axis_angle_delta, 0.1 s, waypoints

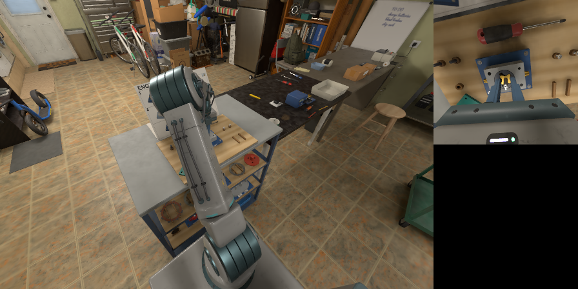R 546 -252 79, 0 0 -100, -12 -99 0, 21. Base. Camera -12 100 643, 56 -43 -70, -61 -79 0

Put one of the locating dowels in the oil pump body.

position: 0.0 0.0 0.2
base: 0.0 0.0 0.0
